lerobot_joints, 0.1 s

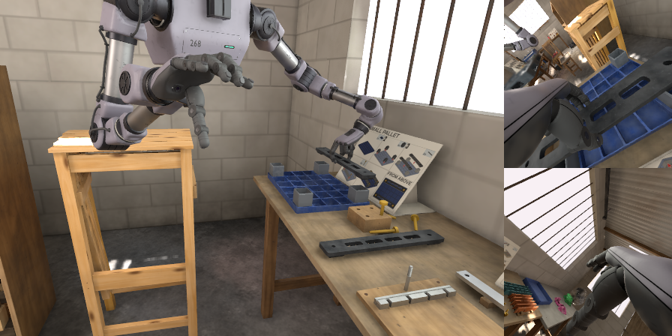R joints -15 10 136 0 -29 0, 484 -288 424, 83 -6 -56, 56 16 81, 96, tips 15 -12 123, 26 105 124, 5 106 125, -16 106 122, -40 102 103. L joints -12 59 83 89 -98 -130, 238 551 144, -1 0 -100, 52 86 0, 52, tips 16 -14 125, 24 -81 125, 5 -80 125, -12 -43 56, -28 -40 50. Torso joints 643. Base. Camera 832 -561 482, -68 66 -31, 69 72 3
{"right_j1.pos": -14.6, "right_j2.pos": 10.0, "right_j3.pos": 135.9, "right_j4.pos": 0.2, "right_j5.pos": -28.7, "right_j6.pos": 0.0, "right_grip.pos": 100, "right_thumb_x.pos": 15.0, "right_thumb_y.pos": -12.0, "right_thumb_z.pos": 123.1, "right_index_x.pos": 25.9, "right_index_y.pos": 105.5, "right_index_z.pos": 124.4, "right_middle_x.pos": 5.0, "right_middle_y.pos": 106.3, "right_middle_z.pos": 125.3, "right_ring_x.pos": -16.1, "right_ring_y.pos": 106.2, "right_ring_z.pos": 121.7, "right_little_x.pos": -39.7, "right_little_y.pos": 102.1, "right_little_z.pos": 103.2, "left_j1.pos": -11.9, "left_j2.pos": 59.0, "left_j3.pos": 82.5, "left_j4.pos": 89.1, "left_j5.pos": -98.1, "left_j6.pos": -129.6, "left_grip.pos": 54, "left_thumb_x.pos": 16.5, "left_thumb_y.pos": -13.7, "left_thumb_z.pos": 124.5, "left_index_x.pos": 23.6, "left_index_y.pos": -80.8, "left_index_z.pos": 125.4, "left_middle_x.pos": 5.0, "left_middle_y.pos": -80.5, "left_middle_z.pos": 125.5, "left_ring_x.pos": -11.8, "left_ring_y.pos": -42.7, "left_ring_z.pos": 55.7, "left_little_x.pos": -27.7, "left_little_y.pos": -40.0, "left_little_z.pos": 50.5, "t1.pos": 643.4, "forward.pos": 0.0, "left.pos": 0.0, "turn_left.pos": 0.0}

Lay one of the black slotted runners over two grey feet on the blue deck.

{"right_j1.pos": -14.2, "right_j2.pos": 10.2, "right_j3.pos": 135.6, "right_j4.pos": 0.2, "right_j5.pos": -28.7, "right_j6.pos": 0.2, "right_grip.pos": 100, "right_thumb_x.pos": 15.0, "right_thumb_y.pos": -11.9, "right_thumb_z.pos": 123.1, "right_index_x.pos": 25.9, "right_index_y.pos": 105.4, "right_index_z.pos": 124.4, "right_middle_x.pos": 5.0, "right_middle_y.pos": 106.2, "right_middle_z.pos": 125.3, "right_ring_x.pos": -16.1, "right_ring_y.pos": 106.2, "right_ring_z.pos": 121.8, "right_little_x.pos": -39.7, "right_little_y.pos": 102.0, "right_little_z.pos": 103.2, "left_j1.pos": -11.4, "left_j2.pos": 58.8, "left_j3.pos": 82.5, "left_j4.pos": 88.9, "left_j5.pos": -98.4, "left_j6.pos": -129.4, "left_grip.pos": 39, "left_thumb_x.pos": 19.6, "left_thumb_y.pos": -46.8, "left_thumb_z.pos": 116.4, "left_index_x.pos": 22.6, "left_index_y.pos": -64.0, "left_index_z.pos": 122.4, "left_middle_x.pos": 5.0, "left_middle_y.pos": -63.1, "left_middle_z.pos": 120.5, "left_ring_x.pos": -11.7, "left_ring_y.pos": -42.7, "left_ring_z.pos": 55.6, "left_little_x.pos": -27.3, "left_little_y.pos": -39.3, "left_little_z.pos": 50.9, "t1.pos": 643.5, "forward.pos": -19.4, "left.pos": 10.1, "turn_left.pos": -0.1}
